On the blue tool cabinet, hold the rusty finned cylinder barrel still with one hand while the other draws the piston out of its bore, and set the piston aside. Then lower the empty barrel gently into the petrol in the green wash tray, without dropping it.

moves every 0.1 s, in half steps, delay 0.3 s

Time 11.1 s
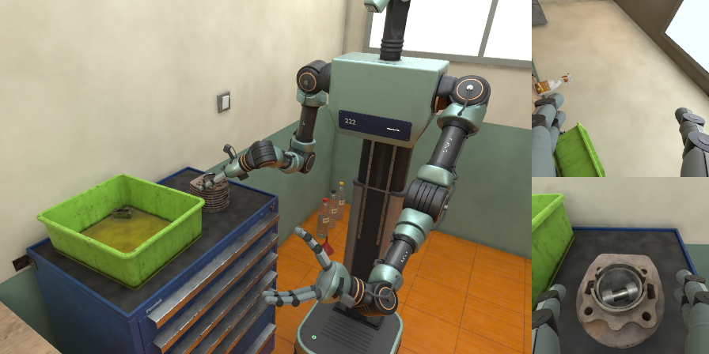C527 R455647536426556537545500589126t500425646i512574647m488574647e535645578 L510623398413452492542418539126t500575645i512426647m488426647e606622462

R500508502
hold
hold
Ri500496500m500496500
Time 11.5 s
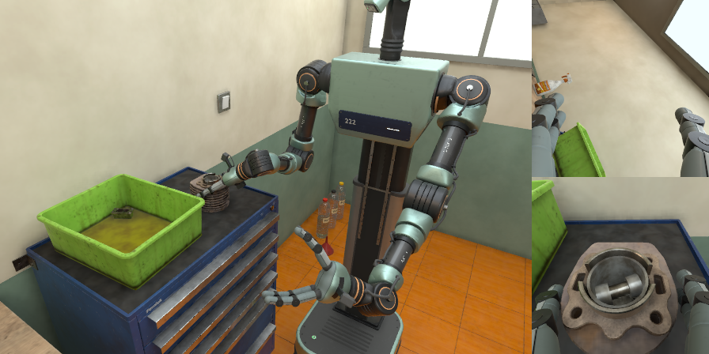C527 R454654536427557538546501589126t500424645i512574647m488574647e534644581 L510623398413452492542418539126t500575645i512426647m488426647e606622462

Ri500488500m500488500
hold
Ri500490499m500490499
Rt500522506i500489503m500489503
Rt500546507i500473505m500473505
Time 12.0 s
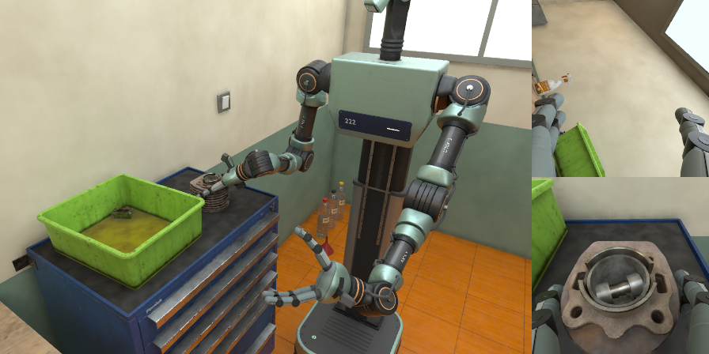C527 R454654536427557538546500589126t500424645i512568647m488568647e534644581 L510623398413452492542418539126t500575645i512426647m488426647e606622462

Rt500562501i500457502m500457502
R502498504t500554499i500453500m500453500
Rt500552496i500449498m500449498
hold
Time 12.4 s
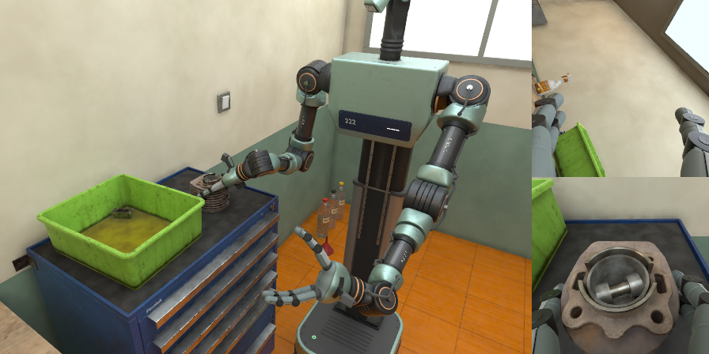C527 R454654536427557538546500589115t500433648i512565647m488565647e534644581 L510623398413452492542418539126t500575645i512426647m488426647e606622462

hold
R502490504 L504496504
R502478502
R498454490498492502500
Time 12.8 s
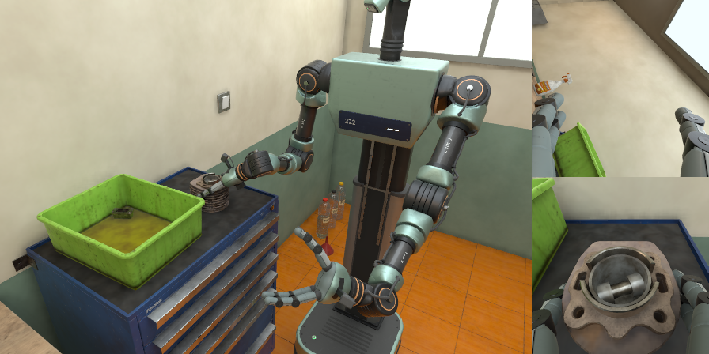C527 R454654536427557538546499589112t500435647i512564647m488564647e533644580 L510623397413452492542418539126t500575645i512426647m488426647e606622462

R494426474496484504500t500556496i500454499m500454499
R492408454496476506500
R495394440498470506500 L510496500
R493396436496466504500
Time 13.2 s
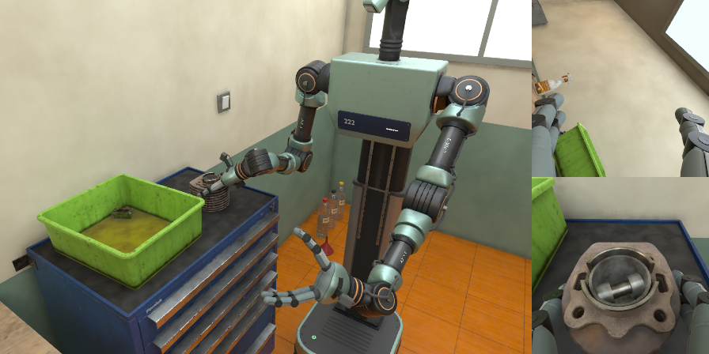C527 R453652536427558537544499590112t500435647i512564647m488564647e532644580 L509623398413452492541418539126t500575645i512426647m488426647e606623462

R491402438496466504500
R486408442496466504500
R488410444496468502500
R499412440494468502500 L508496504
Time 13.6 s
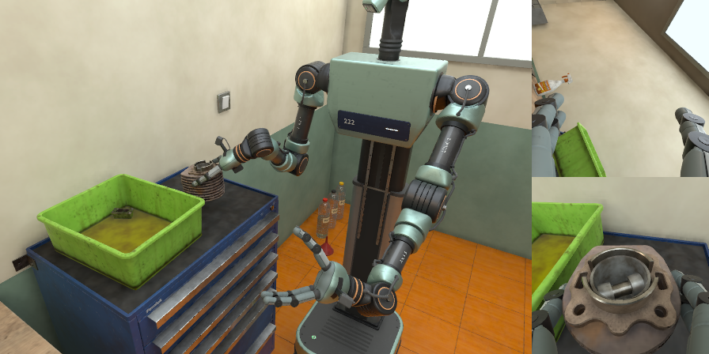C527 R449631521420557516521502598112t500436647i512565647m488565647e524643569 L510623397413452492541418539126t500575645i512426647m488426647e606622462

R513416434490468504500 L510496502
R531422428488468502500
R545430428486470500500
R551432428484472500500 L510494504
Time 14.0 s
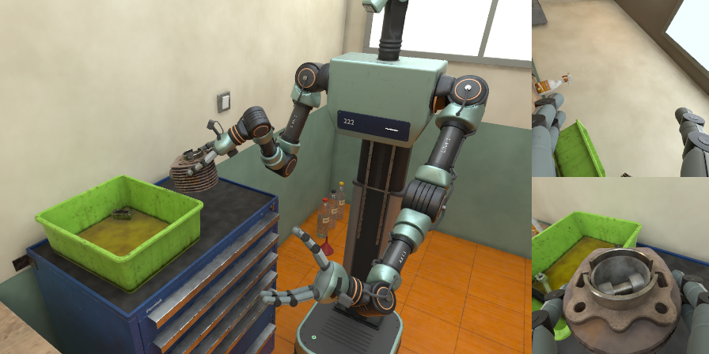C527 R446615508418558494496505600112t500436647i512565647m488565647e515640559 L509623398413452492541418539126t500575645i512426647m488426647e606622462

R551432428482472500500
R549434428482472500500
R545438428484472498500
R547440426484470496500
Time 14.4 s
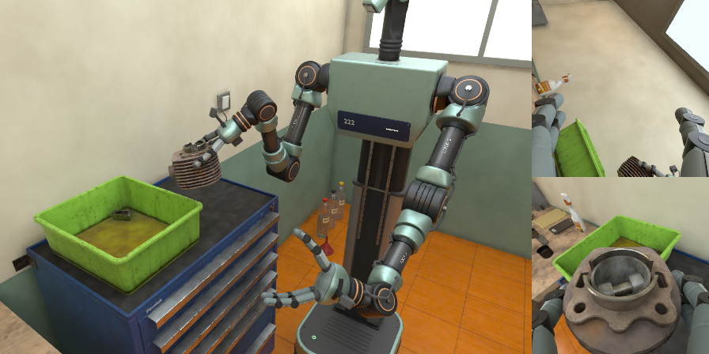C527 R452605493422557474477513597112t500436647i512565647m488565647e519638546 L510623397413452492541418539126t500575645i512426647m488426647e607623462

R549442422482470494500
R549446422484470494500
R549450422484470494500
R549452422482468492500
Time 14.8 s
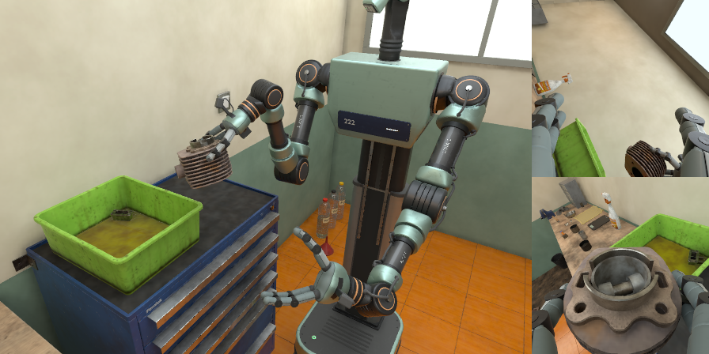C527 R462593473434555449456526586112t500437647i512566647m488566647e525631528 L510623397413452492541418539126t500575645i512426647m488426647e607623463

R549458420482468490500
R547462420484470490500
R547468418486468490500
R547472418484468488500
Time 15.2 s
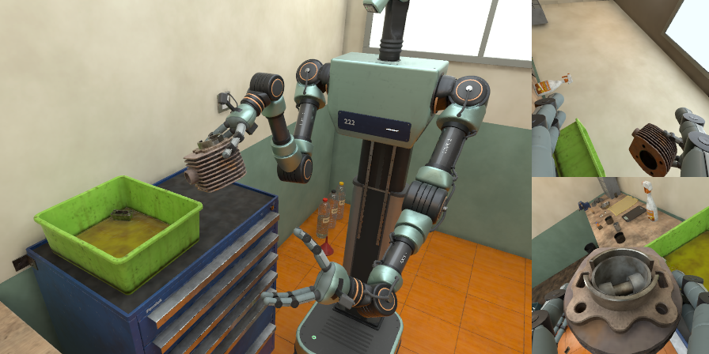C527 R472586454452553430440538570112t500437647i512566647m488566647e525625520 L510623397413452492541418539126t500575645i512426647m488426647e607623463

R547474416484468486500
R547478416486468486500
R545480418488470486500
R547484418488468486500
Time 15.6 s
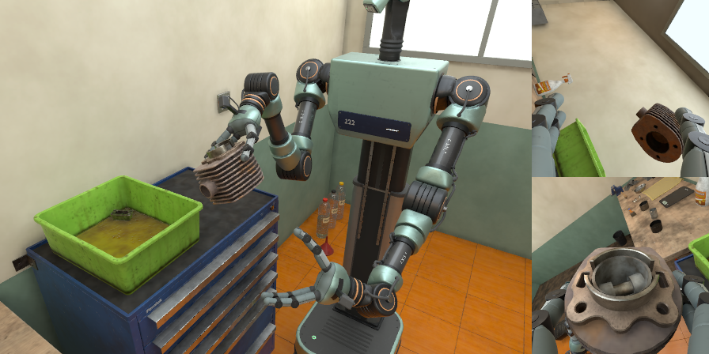C527 R481583434475550417430549551111t500438647i512567646m488567647e523620515 L510623397413452492541418539126t500575645i512426647m488426647e607623463

R545482422488470486500
R534482444490478488500
R524480466490486492500
R514480490492492494500 L506492508500500500500
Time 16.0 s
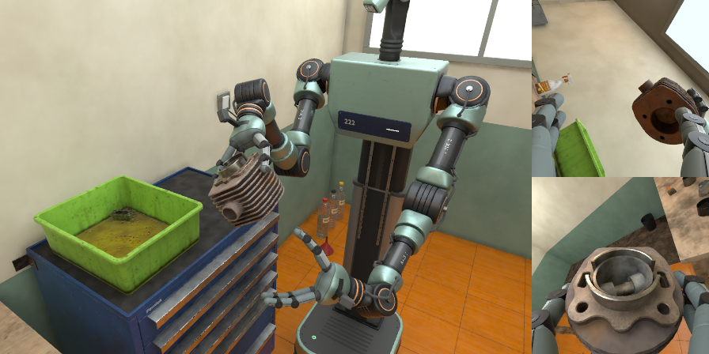C527 R490583417497547412426558533111t500439647i512567646m488567646e521615512 L510623397413452492541418539126t500575645i512426647m488426647e607623463

hold
hold
hold
hold
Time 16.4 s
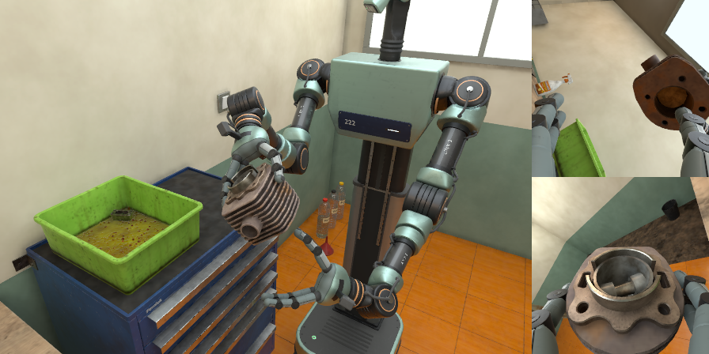C527 R495583406511544411426564522111t500439648i512568646m488568646e520612509 L510623397413452491541417538126t500575645i512426647m488426647e607623463

R504484506
R506482506 L506494508
R508478508
R508476510
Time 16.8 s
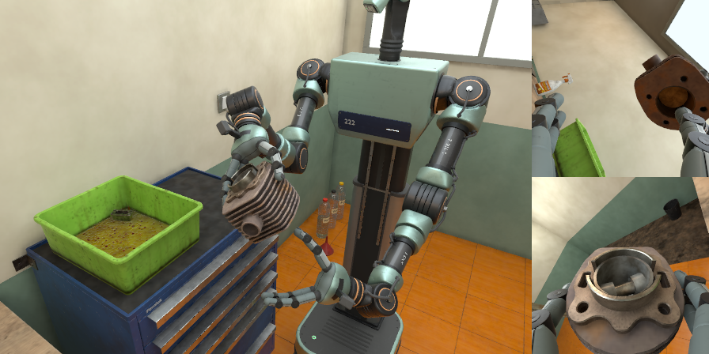C527 R495583407511543411427564522111t500439648i512568646m488568646e520612509 L510623397413452491541417538126t500575645i512426647m488426647e607623463

hold
hold
hold
hold
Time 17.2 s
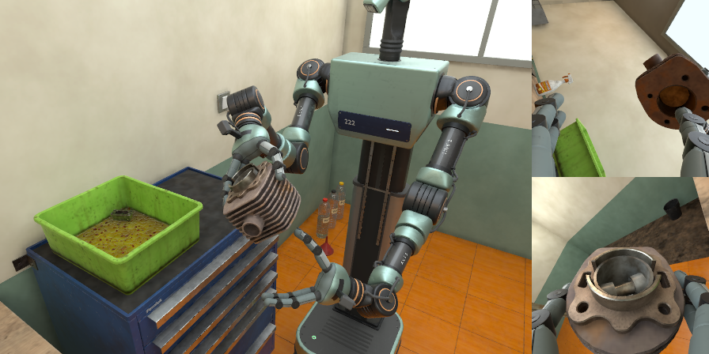C527 R495582407511543411427564522111t500439648i512568646m488568646e520611509 L510623397413452491541417538126t500575645i512426647m488426647e607623463

hold
hold
hold
hold
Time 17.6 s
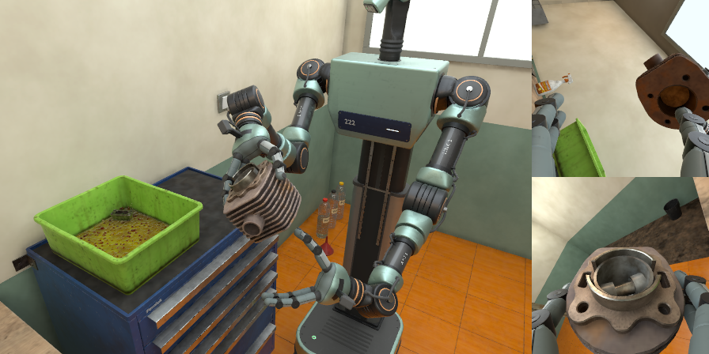C527 R495582406511543411427564522111t500439648i512568646m488568646e520611509 L510624397413452491541417538126t500575645i512426647m488426647e607623463

hold
hold
hold
hold
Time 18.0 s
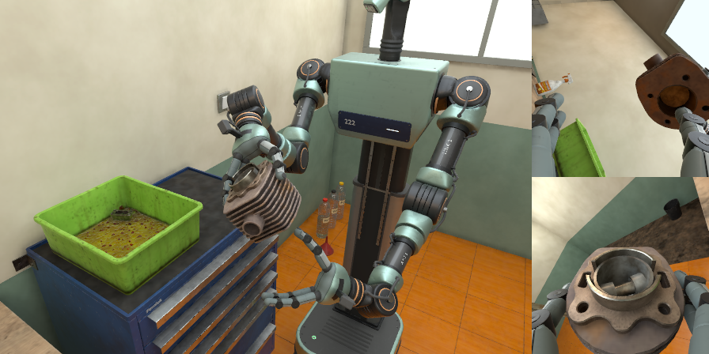C527 R495582407511543411427564522111t500439648i512568646m488568646e520611509 L510623397413452491541417538126t500575645i512426647m488426647e607623463

hold
hold
hold
hold
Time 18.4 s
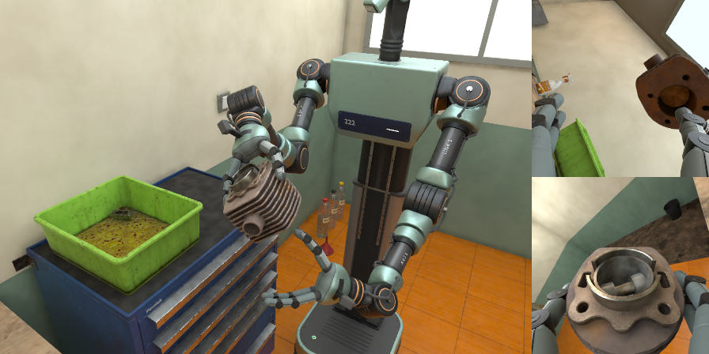C527 R495582406511543411427564522111t500439648i512568646m488568646e520611509 L510623397413452491541417538126t500575645i512426647m488426647e607623463

hold
hold
hold
hold
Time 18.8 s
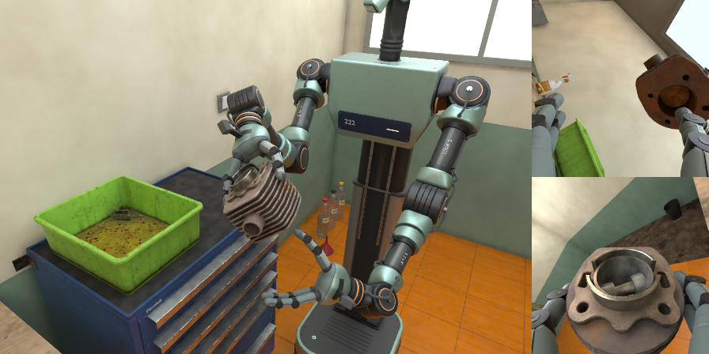C527 R495582407511543411427564522111t500439648i512568646m488568646e520611509 L510623397413452491541417538126t500575645i512426647m488426647e607623463

hold
hold
hold
hold
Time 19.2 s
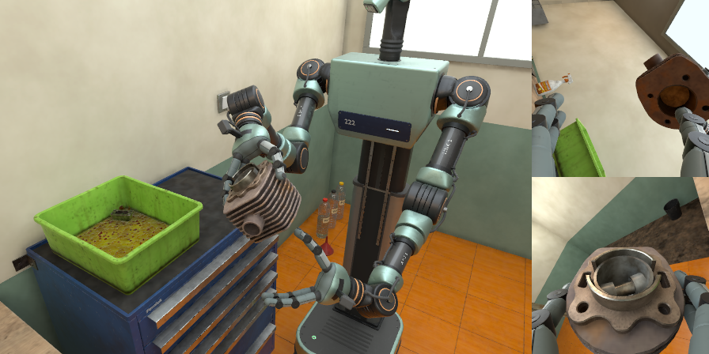C527 R495582406511543411427564522111t500439648i512568646m488568646e520611509 L510623397413452491541417538126t500575645i512426647m488426647e607623463

hold
hold
hold
hold
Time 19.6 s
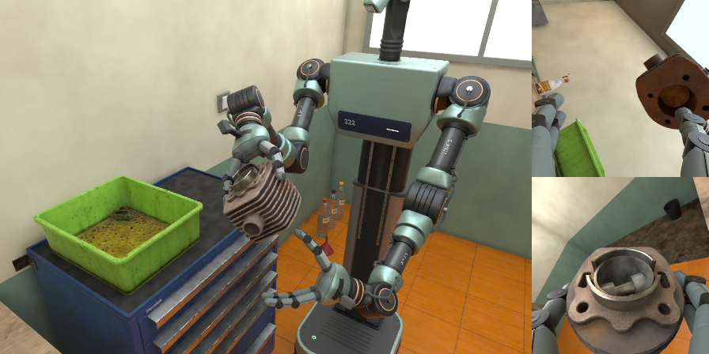C527 R495582407511543411427564522111t500439648i512568646m488568646e520611509 L510623397413452491541417538126t500575645i512426647m488426647e607623463

hold
hold
hold
hold
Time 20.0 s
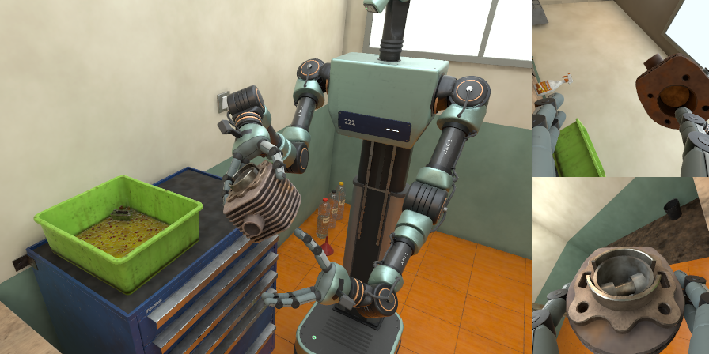C527 R495582407511543411427564522111t500439648i512568646m488568646e520611509 L510623397413452491541417538126t500575645i512426647m488426647e607623463

hold
hold
hold
hold
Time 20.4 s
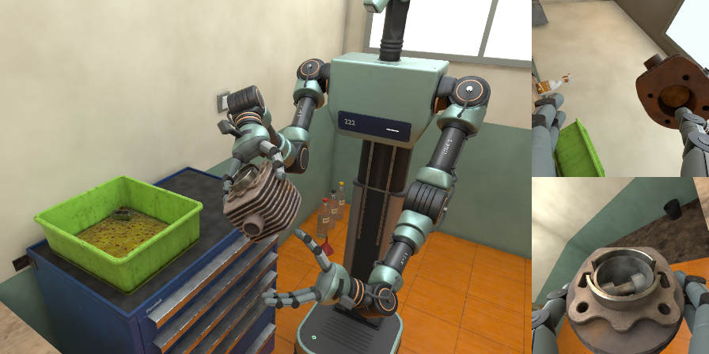C527 R495582407511543411427564522111t500439648i512568646m488568646e520611509 L510623397413452491541417538126t500575645i512426647m488426647e607623463

hold
hold
hold
hold
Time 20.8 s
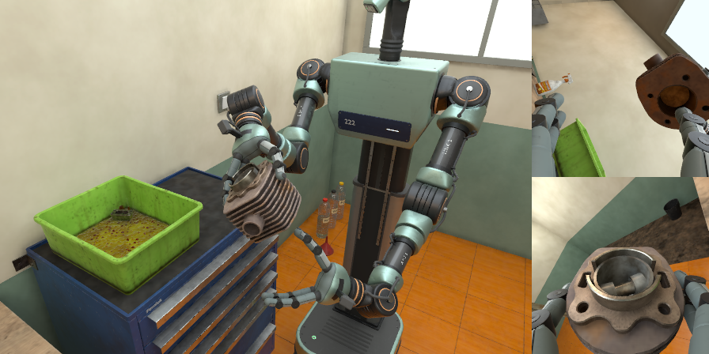C527 R495582407511543411427564522111t500439648i512568646m488568646e520611509 L510623397413452491541417538126t500575645i512426647m488426647e607623463

hold
hold
hold
hold
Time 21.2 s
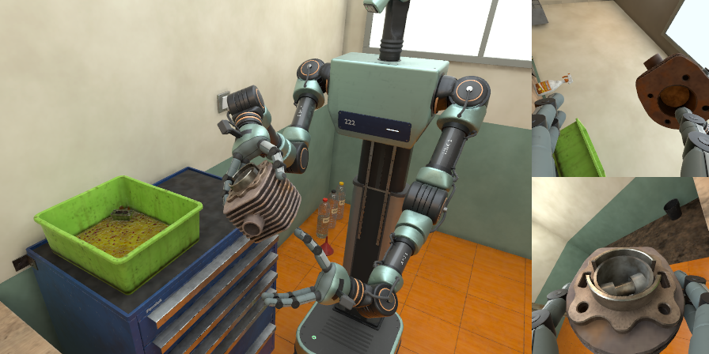C527 R495582407511543411427564522111t500439648i512568646m488568646e520611509 L510623397413452491541417538126t500575645i512426647m488426647e607623463

hold
hold
hold
hold
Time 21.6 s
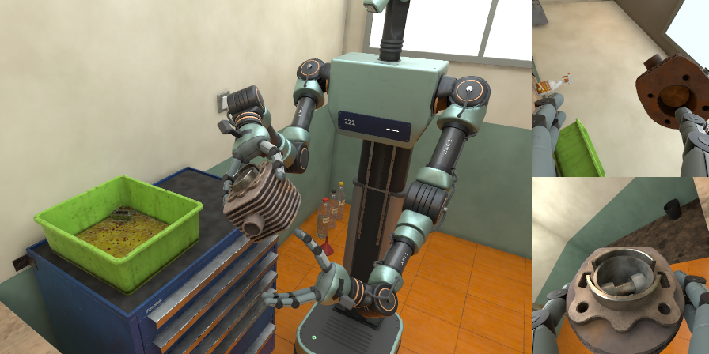C527 R495582407511543411427564522111t500439648i512568646m488568646e520611509 L510623397413452491541417538126t500575645i512426647m488426647e607623463

hold
hold
hold
hold
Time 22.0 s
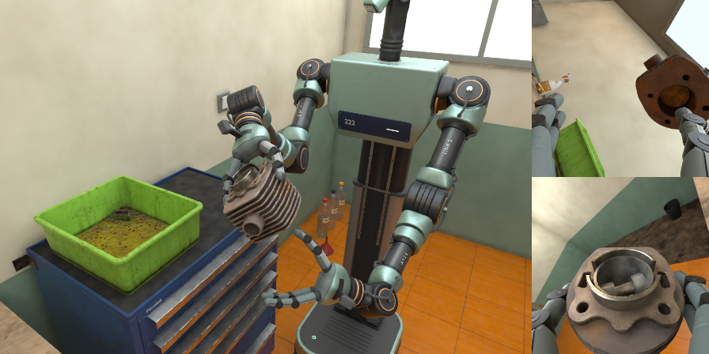C527 R495582407511543411427564522111t500439648i512568646m488568646e520611509 L510623397413452491541417538126t500575645i512426647m488426647e607623463

hold
hold
hold
hold
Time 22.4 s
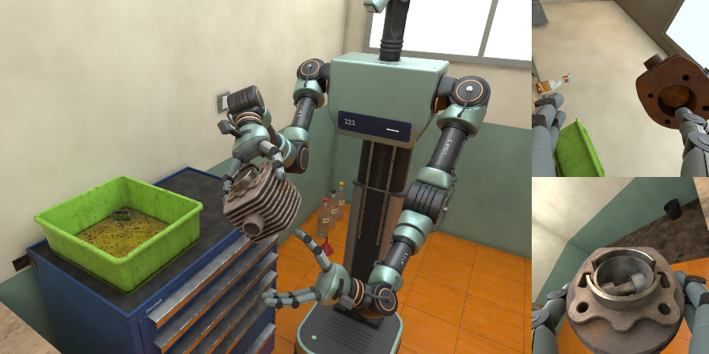C527 R495582407511543411427564522111t500439648i512568646m488568646e520611509 L510623397413452491541417538126t500575645i512426647m488426647e607623463

hold
hold
hold
hold
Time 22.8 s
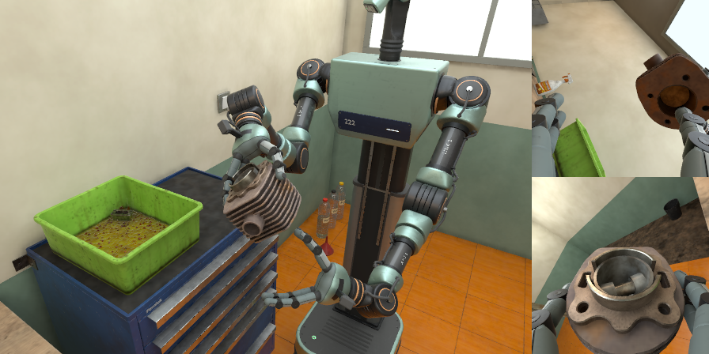C527 R495582407511543411427564522111t500439648i512568646m488568646e520611509 L510623397413452491541417538126t500575645i512426647m488426647e607623463

hold
hold
hold
hold
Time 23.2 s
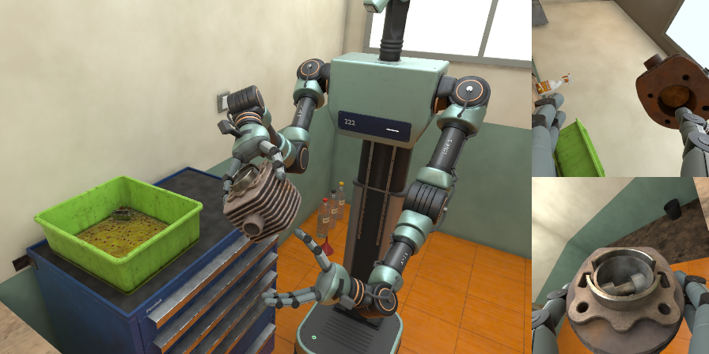C527 R495582407511543411427564522111t500439648i512568646m488568646e520611509 L510623397413452491541417538126t500575645i512426647m488426647e607623463

hold
hold
hold
hold
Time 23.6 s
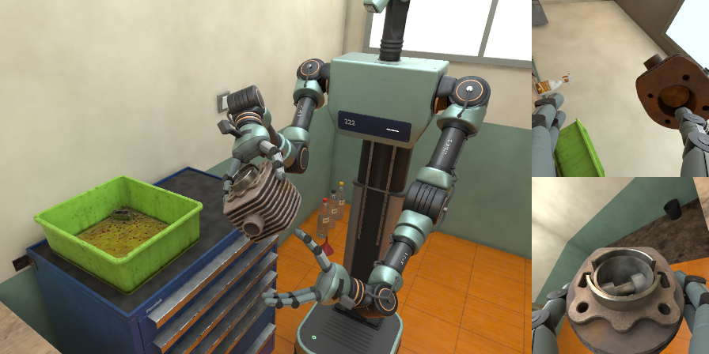C527 R495582407511543411427564522111t500439648i512568646m488568646e520611509 L510623397413452491541417538126t500575645i512426647m488426647e607623463

hold
hold
hold
hold
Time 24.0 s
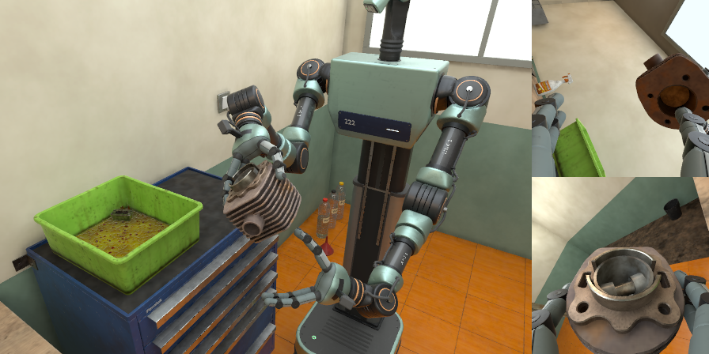C527 R495582407511543411427564522111t500439648i512568646m488568646e520611509 L510623397413452491541417538126t500575645i512426647m488426647e607623463

hold
hold
hold
hold
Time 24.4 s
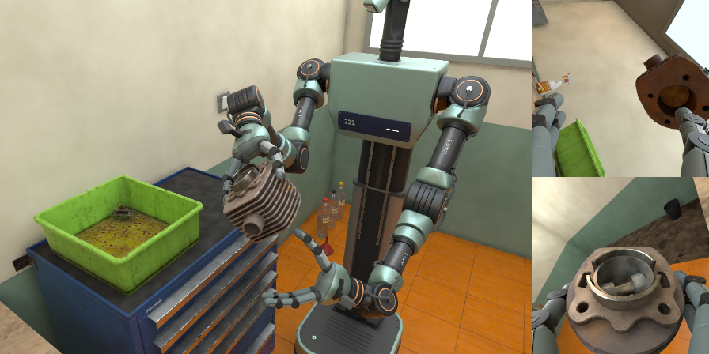C527 R495582407511543411427564522111t500439648i512568646m488568646e520611509 L510623397413452491541417538126t500575645i512426647m488426647e607623463

hold
hold
hold
hold
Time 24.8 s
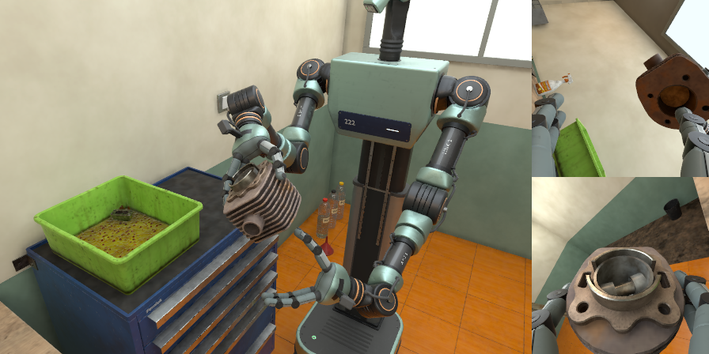C527 R495582407511543411427564522111t500439648i512568646m488568646e520611509 L510623397413452491541417538126t500575645i512426647m488426647e607623463

hold
hold
hold
L494484510500498500500
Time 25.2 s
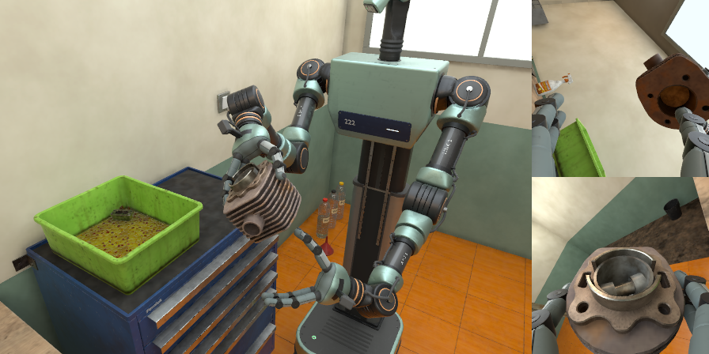C527 R495582407511543411427564522111t500439648i512568646m488568646e520611509 L510623397413452491541417538126t500575645i512426647m488426647e607623463

L482472512502494500500
L468456514502494500500
L456444516502494500500
L456440514
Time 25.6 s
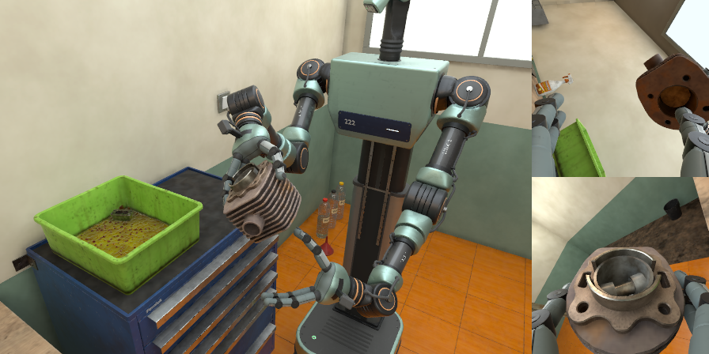C527 R495582406511543411427564522111t500439648i512568646m488568646e520611509 L509623397413452491541417538126t500575645i512426647m488426647e607623464

L462444510500498500500
R504482508 L470452508
L478462508
L482466508
